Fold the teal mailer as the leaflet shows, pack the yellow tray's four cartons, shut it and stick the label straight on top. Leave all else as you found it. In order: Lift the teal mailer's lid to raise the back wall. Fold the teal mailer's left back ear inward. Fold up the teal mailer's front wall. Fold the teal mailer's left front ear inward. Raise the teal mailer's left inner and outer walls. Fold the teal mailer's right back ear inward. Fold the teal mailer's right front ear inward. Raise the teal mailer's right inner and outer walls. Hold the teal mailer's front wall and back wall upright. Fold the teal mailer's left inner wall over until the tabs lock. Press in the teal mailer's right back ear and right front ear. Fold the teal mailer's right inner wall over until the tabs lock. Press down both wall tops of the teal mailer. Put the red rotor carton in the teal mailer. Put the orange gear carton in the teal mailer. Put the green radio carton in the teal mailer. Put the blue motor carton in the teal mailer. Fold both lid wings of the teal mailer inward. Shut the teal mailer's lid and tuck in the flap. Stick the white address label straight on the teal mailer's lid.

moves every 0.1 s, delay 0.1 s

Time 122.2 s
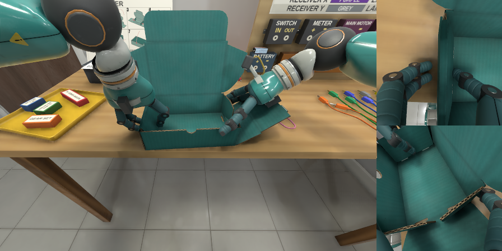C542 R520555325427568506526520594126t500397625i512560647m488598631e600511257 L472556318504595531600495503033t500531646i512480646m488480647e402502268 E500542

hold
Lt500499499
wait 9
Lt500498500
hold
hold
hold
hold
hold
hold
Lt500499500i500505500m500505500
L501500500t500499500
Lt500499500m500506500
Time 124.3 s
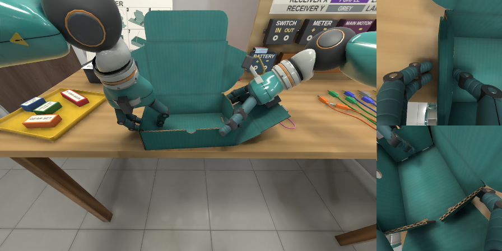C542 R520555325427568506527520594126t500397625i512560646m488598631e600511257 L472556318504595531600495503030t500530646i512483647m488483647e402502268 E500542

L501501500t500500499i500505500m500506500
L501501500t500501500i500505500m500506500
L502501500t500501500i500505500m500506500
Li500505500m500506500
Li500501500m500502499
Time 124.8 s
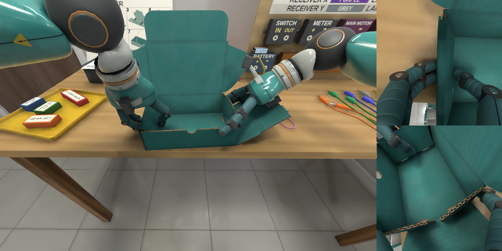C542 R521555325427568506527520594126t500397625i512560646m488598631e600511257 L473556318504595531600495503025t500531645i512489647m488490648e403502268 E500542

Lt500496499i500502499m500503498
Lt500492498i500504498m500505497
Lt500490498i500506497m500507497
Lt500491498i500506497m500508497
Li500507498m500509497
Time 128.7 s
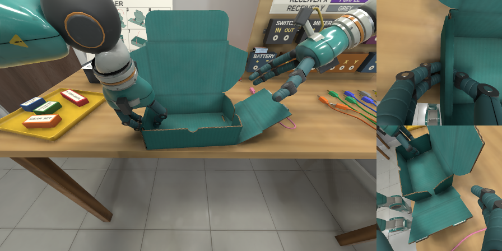C542 R542533325428569506519512597126t500398626i512561647m488571646e613500254 L471556318504595531600495503008t500523645i512497646m488497646e402502268 E500542

R485486479518482495500m500487500
R477489485519481495500m500489500
R470492491518481495500m500489500
R465493494518481495500m500488500
R464494495518481495500m500488500
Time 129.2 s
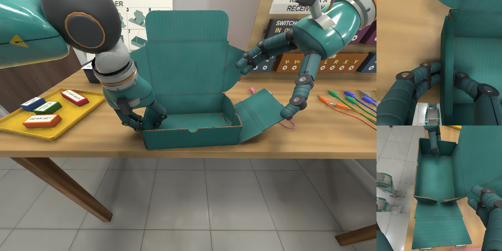C542 R531528317433574506487480597126t500398626i512561647m488556647e614499254 L471556318504595531600495503008t500523645i512497646m488497646e402502268 E500542

R465494495518481495500t500510508i500489502m500492501
R465494495518482495500t500503503i500497500m500498500
R467500499518482495500t500510509i500490500m500498500
R470510505518482495500t500508507i500492499
R472517510518482495500t500511508i500491499
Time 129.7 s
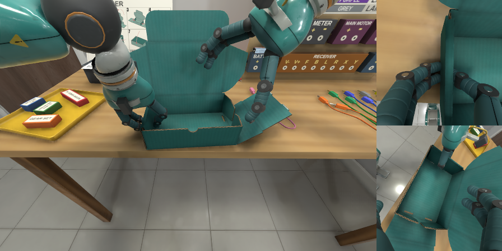C542 R511528317438578510450451571124t500407634i512551647m488546647e602500264 L471556318504595531600495503008t500523645i512497646m488497646e402502268 E500542

R472518511518481495500t500516511i500496500
R472518511518481495500t500521509i500497500 L500500500500500500500
R472518511518482495500t500525507
R474519512518482495500t500520503
R477520513519482495500t500516501
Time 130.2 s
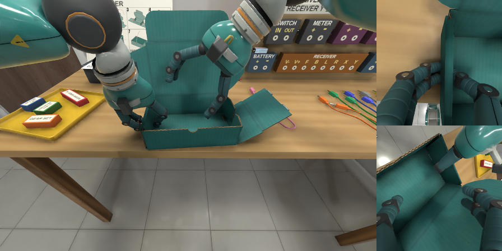C542 R497537322440579514428439534096t500433646i512546647m488545647e592502270 L471556318504595531600495503008t500523645i512497646m488497646e402502268 E500542

R480521514518482495500t500513500
R481521514517483495500t500513500
R483516511513487497500t500507500i500494500m500494500 Lt500483493
R484509505t500520499i500483498m500483498
R489503502502499500500t500503500i500501500m500501500
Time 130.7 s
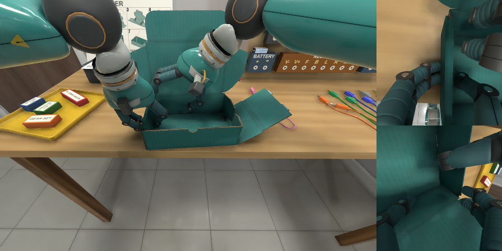C542 R486547329441579519419441494075t500451646i512543647m488543647e581503273 L471556318504595531600495503008t500523645i512497646m488497646e402502268 E500542

R495501500i500505500m500505500
R499500500500500500500t500494500
hold
hold
R500504497
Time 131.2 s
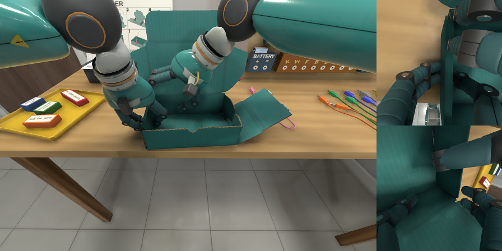C542 R484547329441578520419441493074t500454646i512545647m488545647e579504274 L471556318504595531600495503008t500523645i512497646m488497646e402502268 E500542

R500507495500501500500
R501509496
R502508499
hold
R501504500
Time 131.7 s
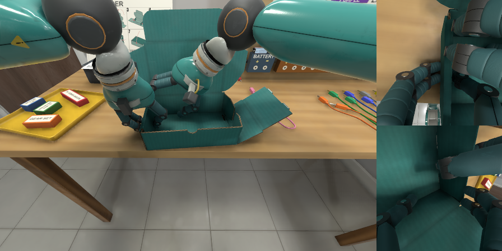C542 R484550328441578520420441494076t500454646i512549646m488545647e579506273 L471556318503595531600495504008t500522645i512497646m488497646e402502268 E500542

Ri500495501
Ri500494501
Ri500493501 Lt500479491i500512494m500513494
Ri500492501 Lt500470484i500520488m500521488
Ri500491501 Lt500469483i500521488m500522488
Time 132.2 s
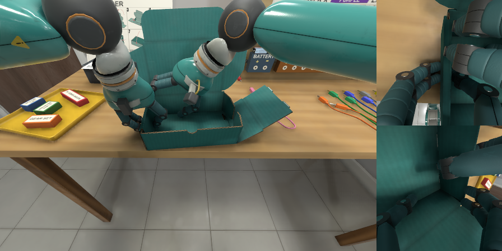C542 R484550328440578520420440494076t500454646i512549646m488545647e580506273 L471556318504595531600495504008t500522644i512497646m488497646e402502268 E500542

Ri500491501 Lt500468483i500522487m500523487
Ri500490501 Lt500471484m500521488
Ri500490500 Li500522488
Ri500489500
Ri500489500
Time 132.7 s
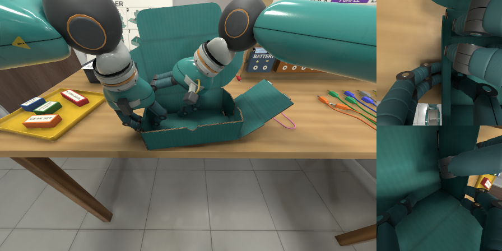C542 R484550328440578520420440494075t500454646i512547646m488545647e580506273 L471557318503595531600495504003t500519643i512498645m488499645e402502268 E500542

Ri500489500
L501497500
Ri500489500
hold
Ri500488500
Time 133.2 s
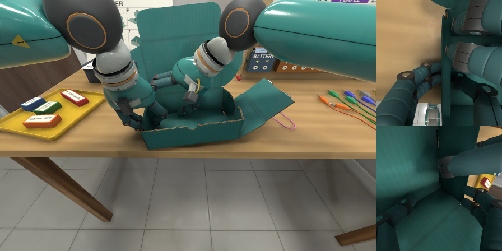C542 R484550328440577520420440494075t500454646i512547646m488545647e580506273 L472556318503595531600495504003t500519643i512498645m488499645e402502268 E500542

hold
hold
R501507500497497494500 L500498501
R501509500494495490500i500488500
R502510499496496491500
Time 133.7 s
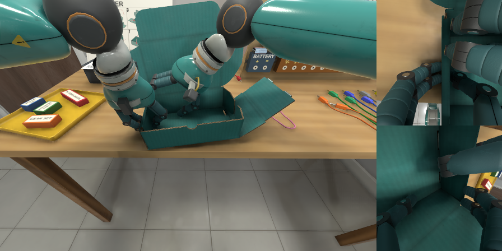C542 R484550328443581515418443494075t500454646i512548646m488545647e577503275 L471556318503595531600495504003t500519643i512498645m488499645e402502268 E500542

Ri500486501
Ri500484501
R502510499499500497500i500483501
Ri500482501
Rt500498500i500481501
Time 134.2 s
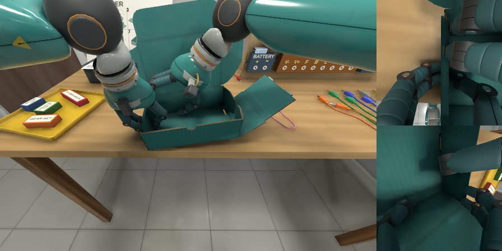C542 R484550328444582513417444493075t500455646i512549646m488545647e576503276 L471557318503595531600495504003t500518643i512498645m488499646e402502268 E500542

Ri500480501
R502510499
R504510499t500498499i500479500
R505510499
R505510499i500477500
Ri500476499
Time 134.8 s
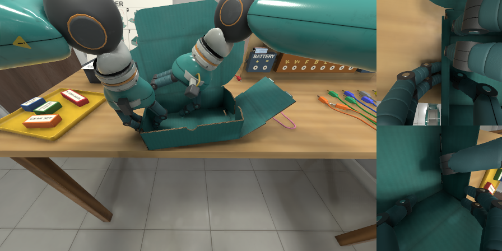C542 R485550328443581513418444493077t500453645i512550647m488545647e577503275 L472556318503595531600495503003t500519643i512498645m488499646e402502268 E500542

Rt500501501
Ri500474499
Ri500474498
Ri500473498 Lt500473486i500520488m500519490
Ri500472498 Lt500479490i500516491m500514493
Ri500472498 Lt500484493i500512494m500510495
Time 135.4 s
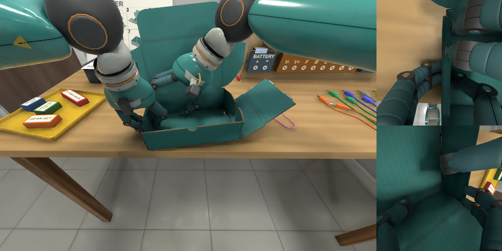C542 R485550328443581513418444494076t500454646i512549647m488545647e577503275 L472556318503595531600495503003t500519644i512498645m488499646e402502268 E500542

Ri500472497 Lt500487495i500509496m500508497
Ri500472497 Lt500489496i500508497m500506498
Ri500472497 Lt500490496i500507496
Lt500491496i500506497m500505497
Lt500492497i500504498m500503498
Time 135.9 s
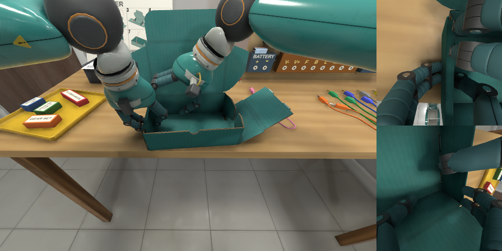C542 R485550328443581513418443493074t500454646i512545646m488545647e577503275 L472556318503595531600495503005t500520644i512498646m488499647e402502268 E500542

Lt500494498i500503499m500502499
Lt500496498i500502499
Ri500475499 Lt500497499i500502499m500502499
Li500501499m500502499
Lt500498499
